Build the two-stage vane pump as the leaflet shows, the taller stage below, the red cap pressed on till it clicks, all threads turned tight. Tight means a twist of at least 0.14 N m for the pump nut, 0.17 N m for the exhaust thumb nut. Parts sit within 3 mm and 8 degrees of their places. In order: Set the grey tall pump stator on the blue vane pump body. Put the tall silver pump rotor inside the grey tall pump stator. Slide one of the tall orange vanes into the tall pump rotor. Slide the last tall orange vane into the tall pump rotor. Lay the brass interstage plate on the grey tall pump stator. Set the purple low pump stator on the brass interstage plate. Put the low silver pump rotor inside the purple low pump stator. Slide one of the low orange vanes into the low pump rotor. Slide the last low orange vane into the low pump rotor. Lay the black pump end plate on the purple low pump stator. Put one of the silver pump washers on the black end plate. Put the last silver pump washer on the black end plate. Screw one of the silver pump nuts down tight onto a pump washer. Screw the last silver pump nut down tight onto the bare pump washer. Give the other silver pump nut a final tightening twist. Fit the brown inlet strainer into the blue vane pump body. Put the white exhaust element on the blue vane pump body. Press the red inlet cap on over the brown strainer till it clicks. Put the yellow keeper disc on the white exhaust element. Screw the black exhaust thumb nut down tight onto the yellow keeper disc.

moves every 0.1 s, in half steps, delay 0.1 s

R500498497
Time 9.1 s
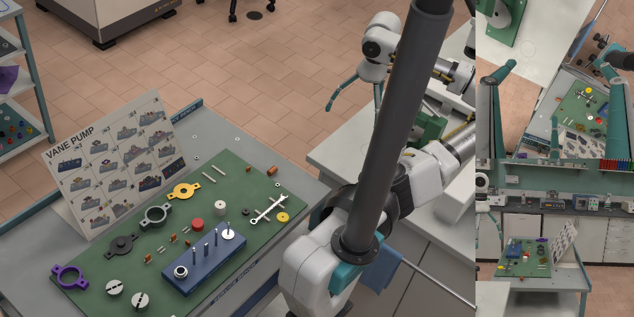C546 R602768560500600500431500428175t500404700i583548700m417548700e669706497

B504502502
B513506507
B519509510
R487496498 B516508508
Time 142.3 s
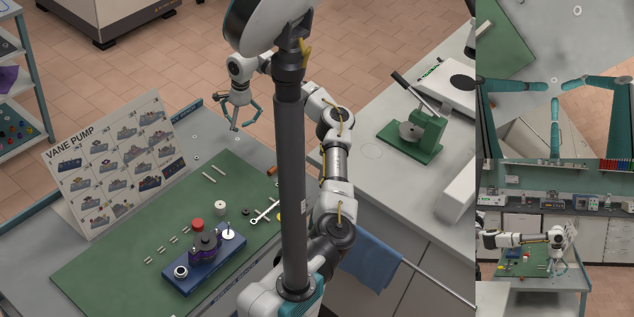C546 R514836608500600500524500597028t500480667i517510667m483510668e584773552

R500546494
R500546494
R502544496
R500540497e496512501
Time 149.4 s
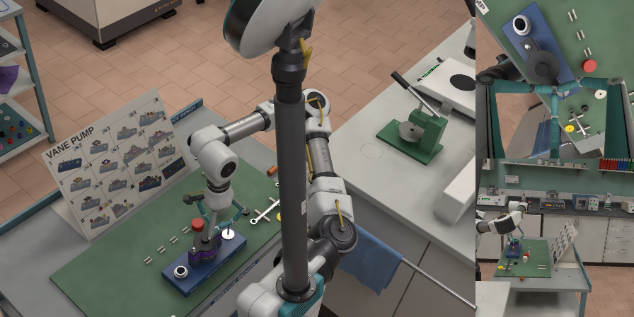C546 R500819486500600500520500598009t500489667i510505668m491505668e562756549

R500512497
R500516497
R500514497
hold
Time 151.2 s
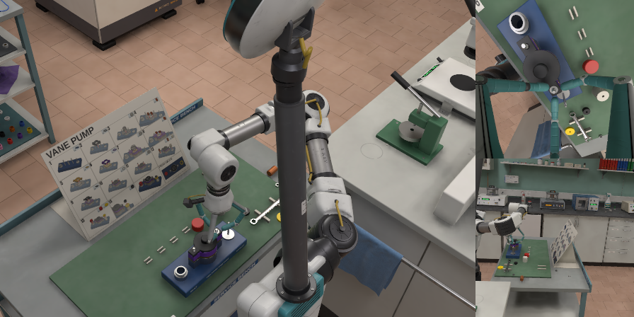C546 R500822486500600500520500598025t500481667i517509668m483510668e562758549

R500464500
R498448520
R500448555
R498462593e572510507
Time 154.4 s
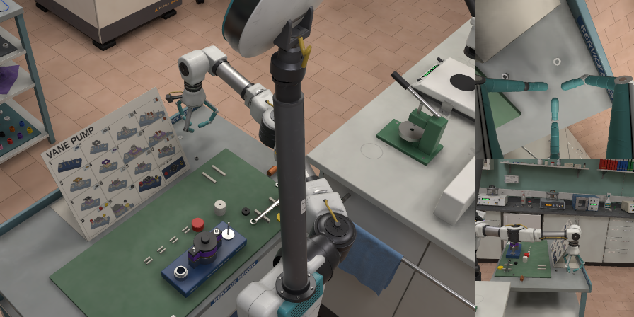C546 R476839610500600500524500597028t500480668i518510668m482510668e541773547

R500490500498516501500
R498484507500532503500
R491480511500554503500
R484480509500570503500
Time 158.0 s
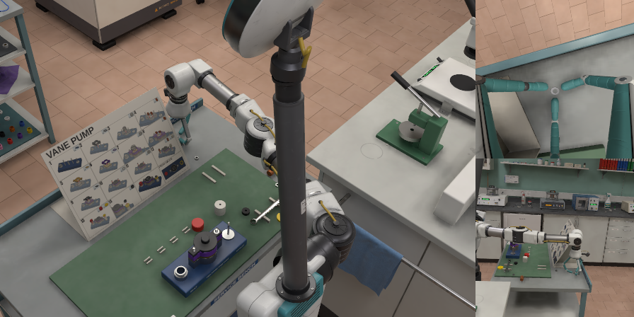C546 R461849607495600502600505506028t500480668i518510668m483510667e530779543

Rt500505500i495498500m504497501
Rt500505500i496498500
Rt500505500i496497500m504498501
R505502496t500504500i496497500m504498500
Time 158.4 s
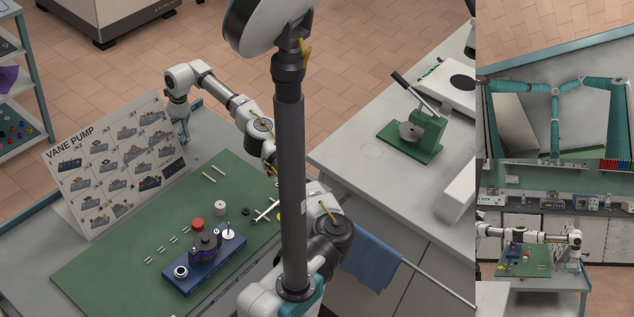C546 R461849607495600502600505506018t500485667i513508667m487508667e530779543

Rt500504501m504498501
Rt500504501i496498501m503498501
Rt500504501i496498501m500500501
Rt500505500i500501500m499500500
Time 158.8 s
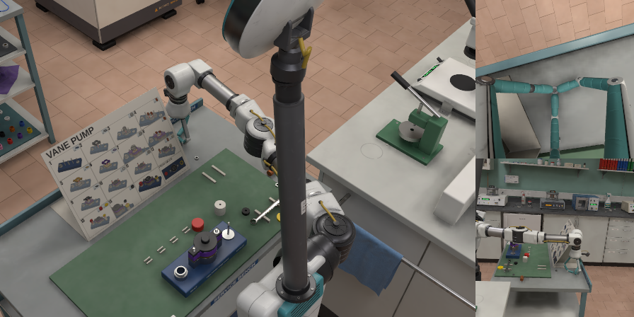C546 R461849607495600502600505506009t500490668i510505668m490506668e530779543

Rt500501499i498499498m502499499
hold
R505496496
R502488496t500499500
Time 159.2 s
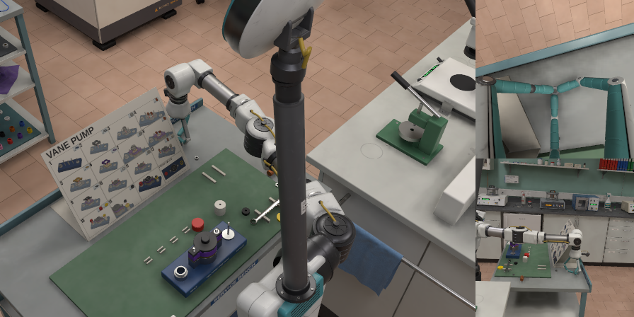C546 R461849607495600502600505506009t500491667i510506667m489506667e530779543

R502480496
R503472495
R503470495t500501500
R503470495
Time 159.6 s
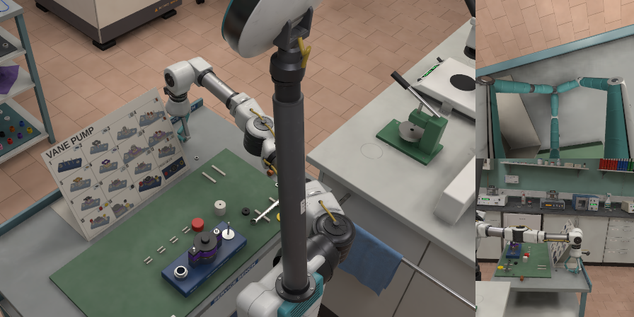C546 R461846608495600502600505506009t500490667i510505667m490505668e530778543

R502472493
R502472493
hold
R503488495
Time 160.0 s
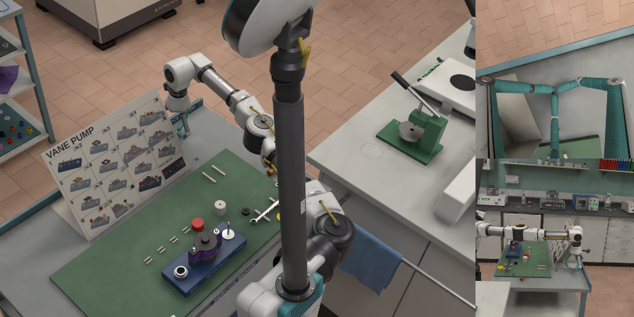C546 R461842608495600502600505506009t500490667i510505667m490506668e530775543

hold
hold
hold
R510476494
R520458493
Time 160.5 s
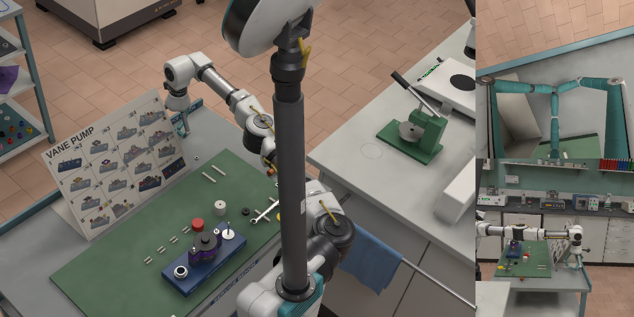C546 R461842608495600502600505506009t500490668i510505667m490506668e530775543

R553450489500498500500
R584456481500496500500
R611470463500494500500e661488549
R618478441497494500500
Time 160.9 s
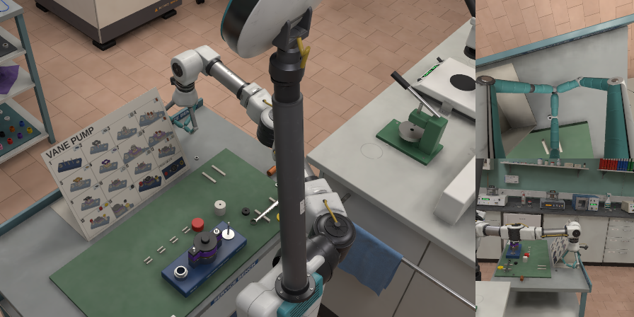C546 R470835606495600503600504507009t500490668i510505667m490506668e540772547

R610486414497494500500
R595490393496494498500
R576494377497492497500
R560494367497492497500
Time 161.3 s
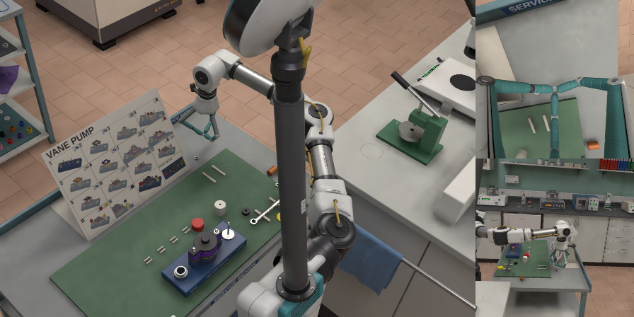C546 R487833594495600503599504510009t500490668i510505667m490506668e568771552

R544496360497492497500
R533498356497492497500
R523498354497492497500
R516498355497492497500e529500497
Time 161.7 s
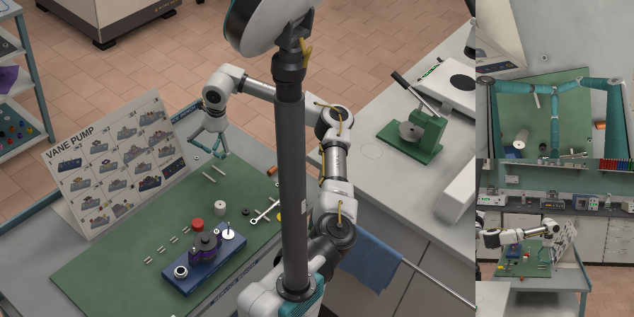C546 R495833569497600502599503515009t500490667i510505667m490506668e584772552

R510498355499492498500e519496497
R504496354499492498500
R500488355496494498500
R497478358496494498500
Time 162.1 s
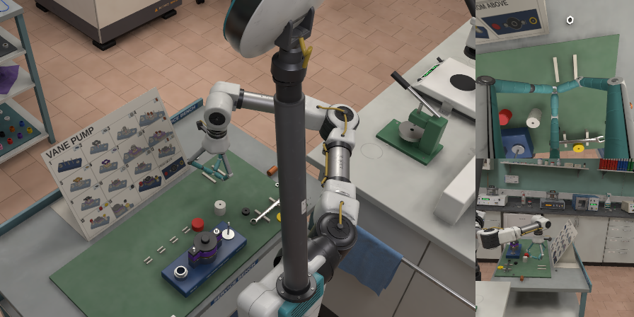C546 R496832546497600502598502520009t500490667i510505667m490506668e585771551

R494478358497494497500
R491480357499492498500
R491470363499492498500e446474499
R489452370499492498500
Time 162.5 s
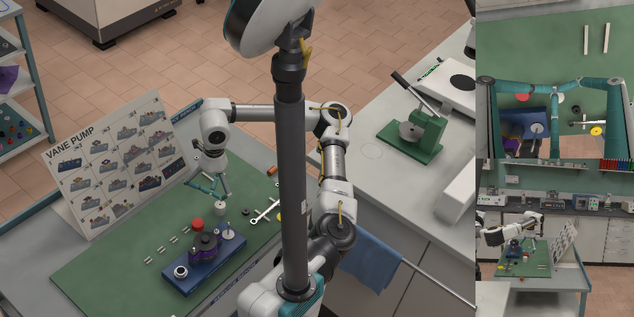C546 R495830526498600501597502523009t500490667i510505667m490506668e581769552

R487434374499494498500
R486426375497494497500t500501499i498499500
R484432374497494497500
R482442371499494498500e411452479
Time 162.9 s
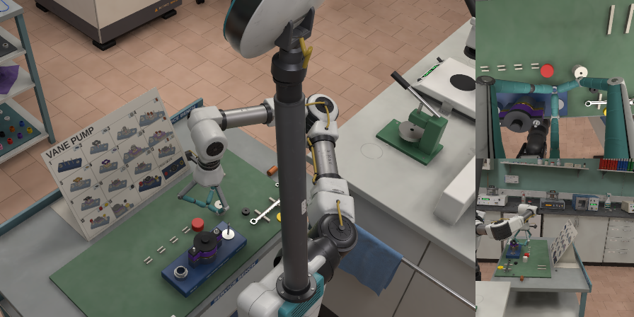C546 R492820506499600501597501526009t500490667i510505668m490506668e569762551

R481458367499494498500e406452473
R478470364499494498500e400452467
R479490368499494498500
R480508381
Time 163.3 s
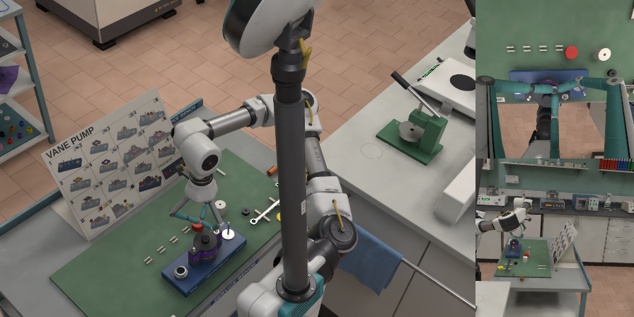C546 R489813485499600501596500530009t500490667i510505668m490506668e553754547

R483522406
R491530434
R496526461
hold
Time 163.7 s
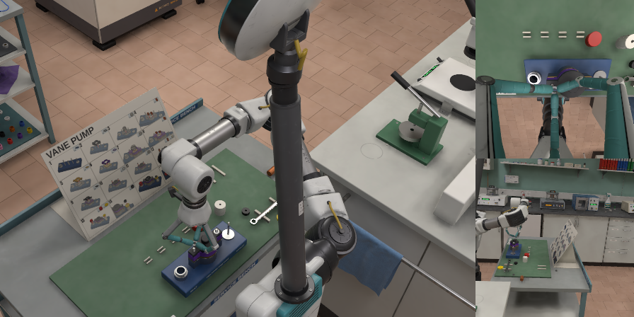C546 R486817470500600501595500531009t500490667i510505668m490506668e539750541

hold
hold
hold
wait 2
R499498498
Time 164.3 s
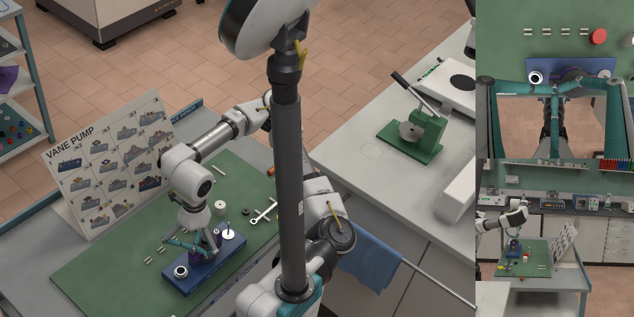C546 R486818469500600500595500531009t500490667i510505668m490506668e537751541

R497500500
hold
hold
hold
hold
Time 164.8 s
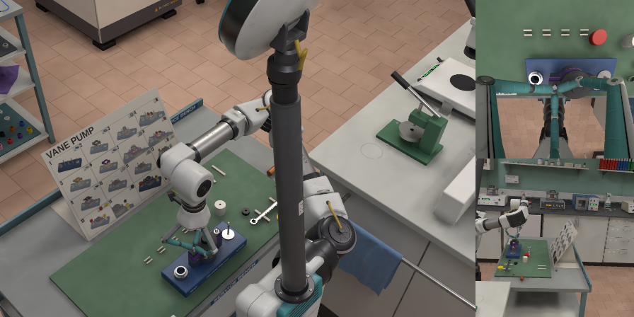C546 R486818469500600500595500531009t500490667i510505668m490506668e537751541

R500500497
hold
R502502499
R500504497
R500506497
R500508497
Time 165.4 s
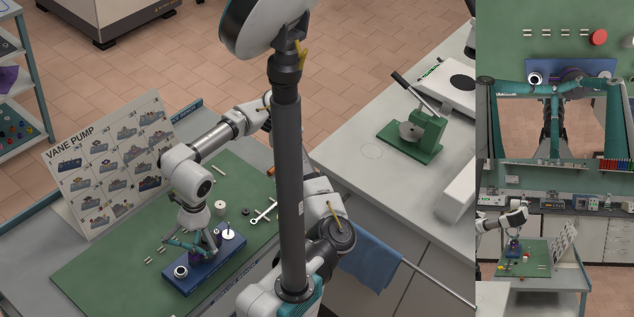C546 R486819470500600500595500531009t500490667i510505668m490506668e537752541

R500512497
R500516497
R500514497
hold
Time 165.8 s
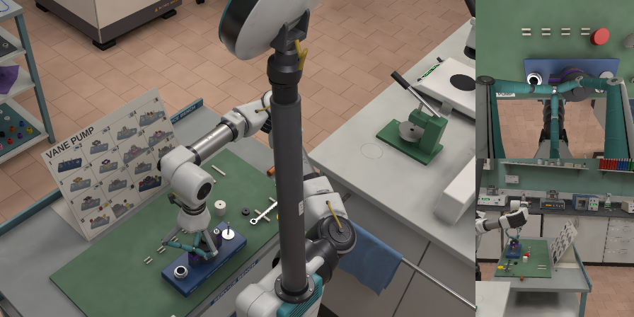C546 R486821469500600500595500531009t500490667i510505668m490506668e537753541

hold
hold
hold
Ri499499499m501500499
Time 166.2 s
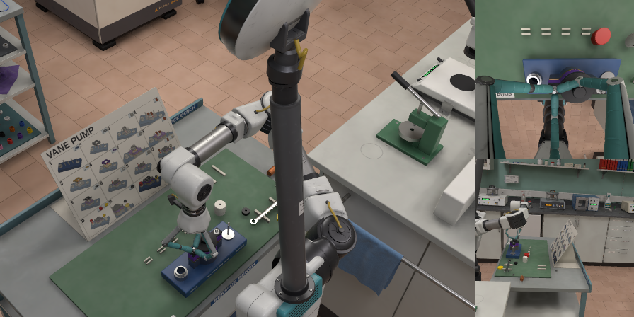C546 R486822469500600500595500531009t500490667i510505668m490506668e536753541

Rt500500501i500500501m501500500
Rt500499500i501501500m499501500
Rt500498500i502501500m498501500
Rt500497500i503502500m497501500
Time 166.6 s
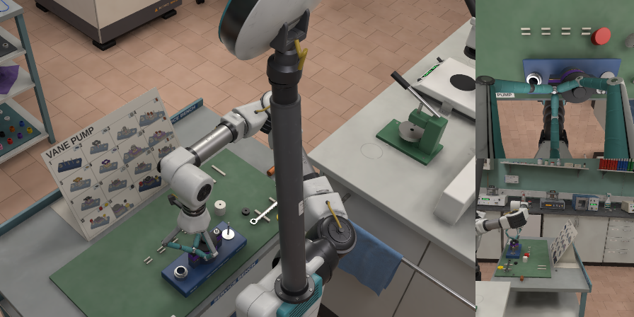C546 R486822469500600500595500531011t500489667i510506669m490506668e536753541

Rt500495500i504502500m496502500
Rt500494500i505503499m495503500
hold
hold
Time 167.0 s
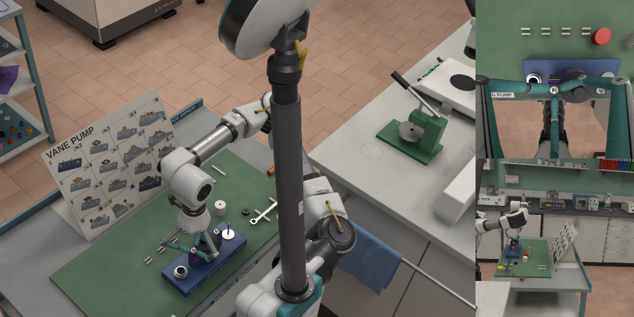C546 R486822469500600500595500531023t500482667i515509668m485509668e537753541

hold
R500486497t500502499i497499499m502499499
R500464500t500505497i494497497m506497497
R513448515500496500500t500501499i499499499m502499499
R532442541500492500500t500499501i501501501m499500501
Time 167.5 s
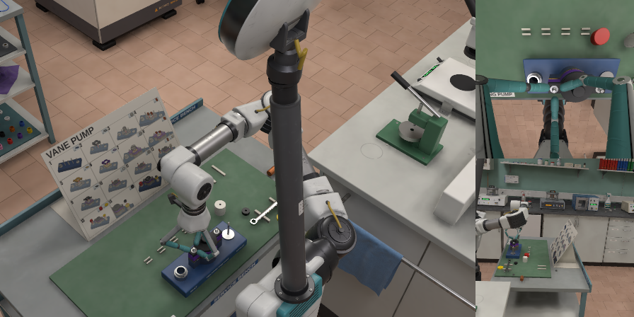C546 R486820470500600500595500531020t500484666i514508666m486508666e537753541

R555452571500486500500t500498502e604504535
R573466595500482500500
R584484607500480500500
R586502610502478499500
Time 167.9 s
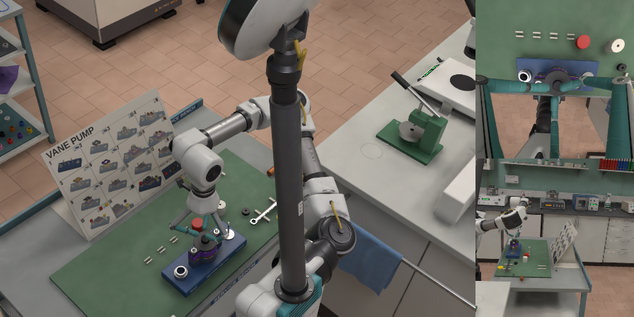C546 R493813479499600500593501537021t500483667i514509667m485508667e550752546

R586516613502478499500e657560527
R586526610502478499500e662560514
R586534610502478499500
R585538609502478499500
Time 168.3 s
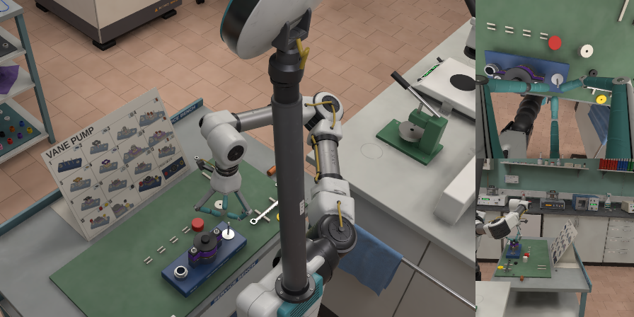C546 R507814498499600499588501548021t500483667i514509667m485508667e575761551

R584540610502478499500
R584540610502478499500
R585540609502478499500
R586540610502478499500
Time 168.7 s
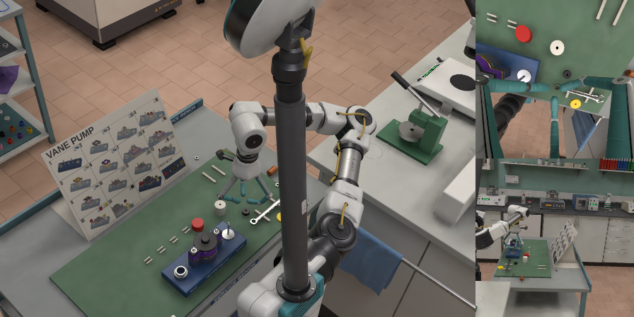C546 R520821516499600499581501558021t500483667i514509667m485508667e600771548

R586542610502478499500
R585544609503478500500
R582544606503480500500
R577546600503482500500
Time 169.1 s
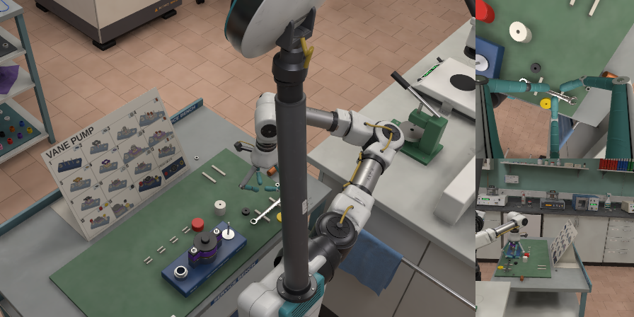C546 R534828534500600499574501568021t500483667i515509667m485508667e620778540

R564546584502486499500
R550546565
R532536541
R518520521
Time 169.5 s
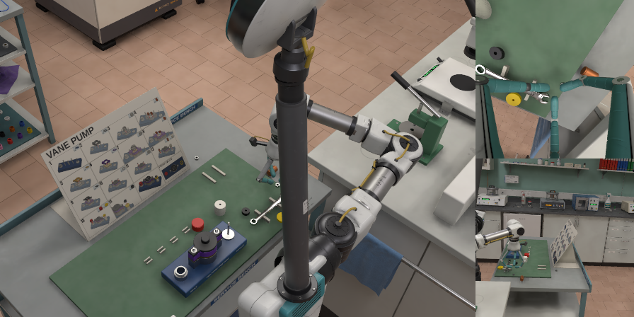C546 R546836549500600499568501574021t500483667i515509667m485508667e631780533

hold
hold
hold
hold
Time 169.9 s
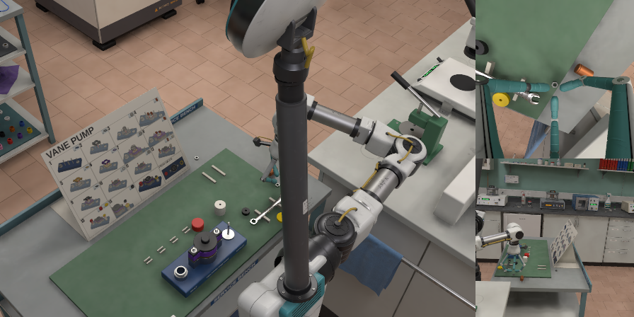C546 R548839552500600500567500574021t500483667i514509667m485508667e633781531

R497510497
R497524497500498500500
R497532497
R499534496
R499530496501498502500
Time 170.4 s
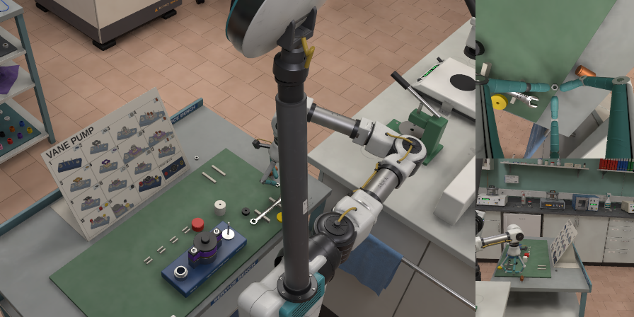C546 R548842552500600499567500574021t500483667i514509667m485508667e633781531

R500526497
R500516497
hold
hold
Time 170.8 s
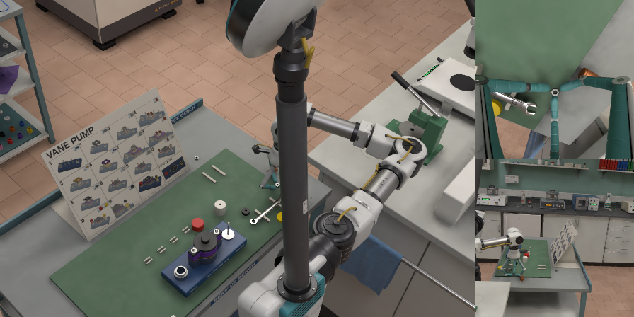C546 R547846552500600500566500575021t500483667i514509667m485508667e634781531

Rt500501501i499499500m501500500
R500502500t500500501
hold
Rm501499500
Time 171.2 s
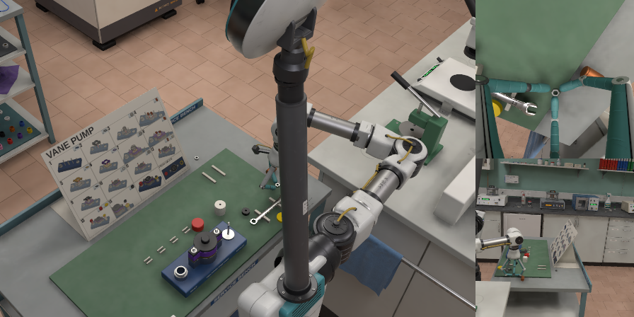C546 R547847552499600500566501575020t500484666i514508667m486508667e634781531

R501500502
R501494502
R502486499
R502478499t500501500i499499500m501500500
R500472497
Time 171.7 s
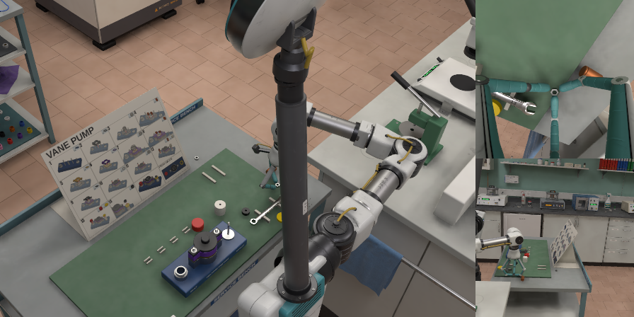C546 R548846552499600500566500575019t500484667i514508667m487507667e634781531

R500472497
R499472498t500504501i496498501m504498501
R499472496
R499474496t500505500i496498500m504497500
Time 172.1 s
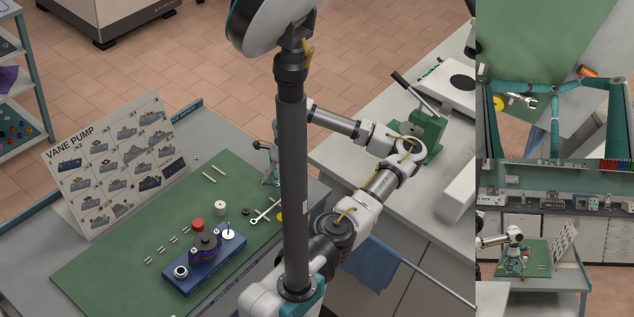C546 R548842552499600500566500575013t500487668i511506668m490506668e634781531

R499480496t500505500i495497500m505497500
R500488497t500505500
Rt500505500i496497500m504497500
Rt500505500i496498500m504498500
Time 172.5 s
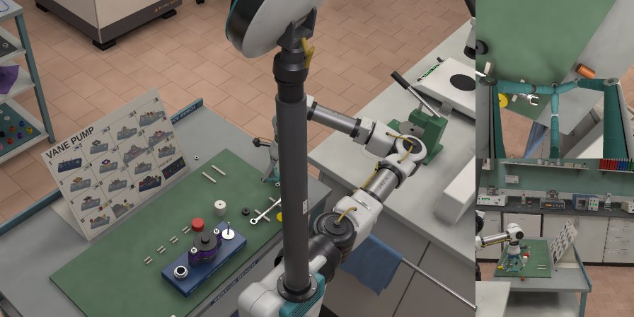C546 R548839552500600500566500575001t500493668i506503668m494503668e633781531

Rt500500499i499500499m501499499
Rt500496499i502501498m498501498
Rt500492499i507504498m493504498
Rt500490500i509505500m491506500
hold
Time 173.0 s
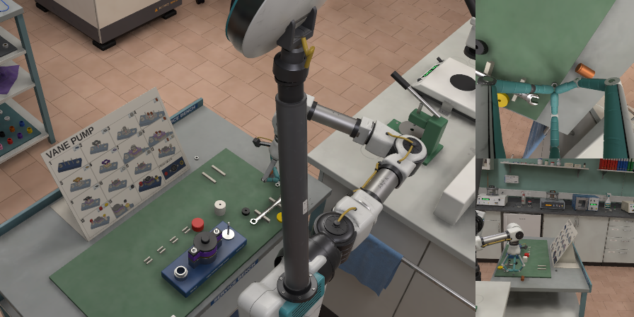C546 R548839552500600500566500575007t500489667i508505667m492504667e633781531

Rm496502500
hold
hold
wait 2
R500516497
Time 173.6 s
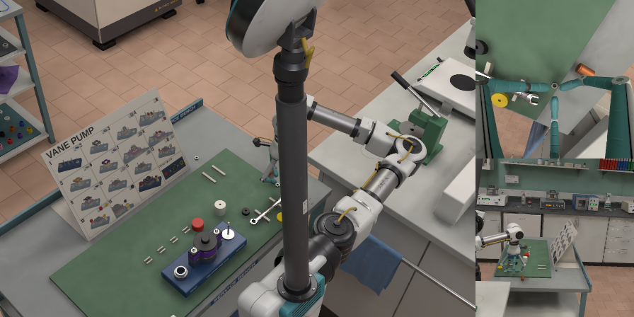C546 R548839552500600500566500575022t500482668i515508668m485509667e633781531

R502532496
R502542496
R502540496
R499528496
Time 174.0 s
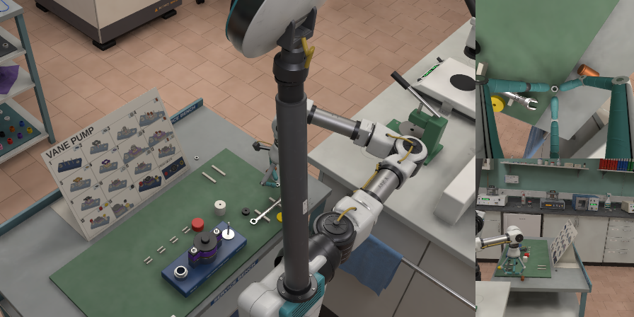C546 R548844552500600500566500575022t500482668i515508668m485509667e634781531

hold
hold
Rt500502501i497498500m502499500
Rt500504501i496497500m504498500
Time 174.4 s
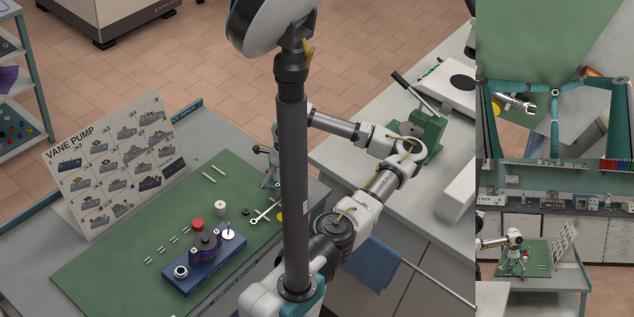C546 R548847552499600500566500575022t500483667i515509667m485509667e634781531

Ri496497500m504498500
Rt500504501i496498500m504498500
Rt500504500i495498500m504498500
Rt500504500i495498500m504498500
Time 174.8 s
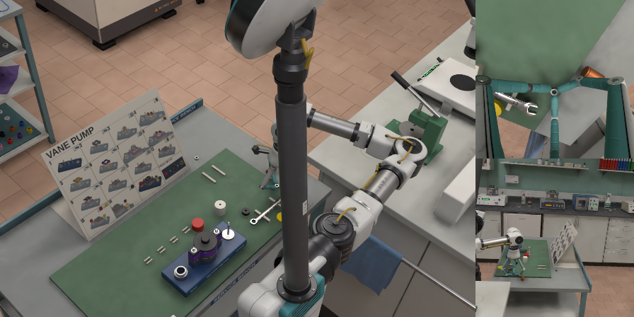C546 R547846552499600500566501575012t500487667i510505668m489506667e634781531

Rt500500501i499500499m501500499
Rt500501500i499499499m501499499
R503502500
R503494500t500501500
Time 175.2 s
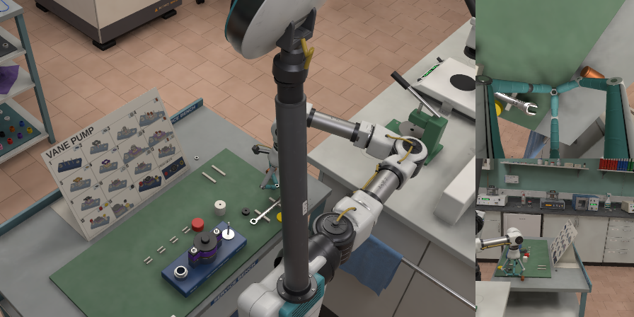C546 R547846552499600500566501575011t500487667i509505668m490506667e634781531

R503486500m502500499
R503480500
R500474497
R500472497
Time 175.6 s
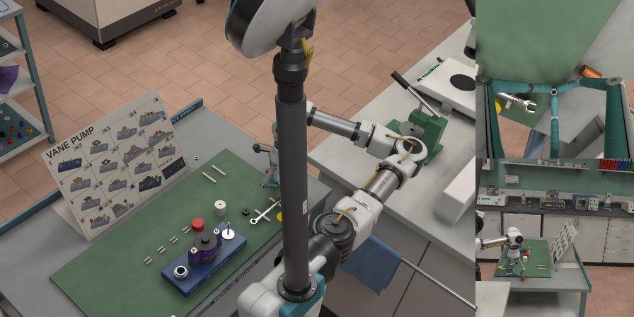C546 R548845552499600500566500575011t500487667i509505668m490506667e634781530

R499472496i498500499
R499472496
R499472496
hold
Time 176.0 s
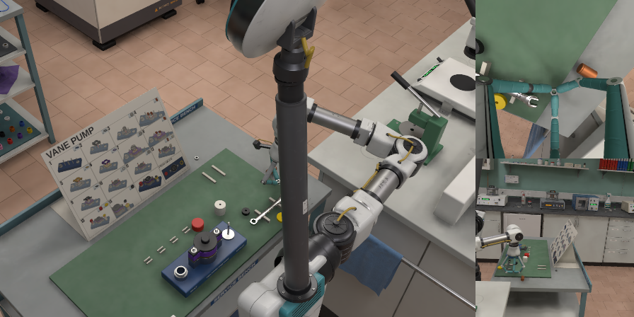C546 R548841552500600500566500575011t500487667i509505668m490506667e634781531

Ri499499499
R500494497
hold
Rm501499499
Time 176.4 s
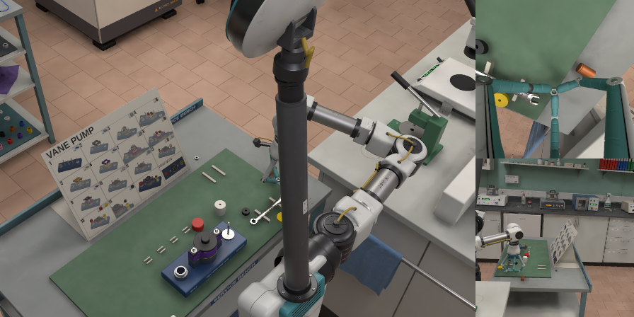C546 R548839552500600500566500575011t500487667i509505667m490506667e633781531

hold
R495488491502492499500
R487472479502480499500m501499500
R471458459500458500500t500501499
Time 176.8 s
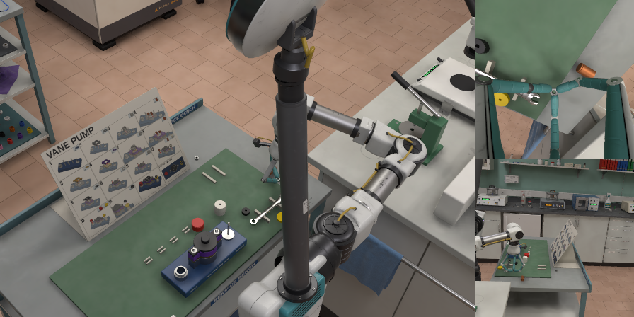C546 R547838552500600500565500576011t500487667i509505667m490506667e633781531

R457450437500430500500
R445450421499406498500
R438452409500390500500
R434456404500384500500
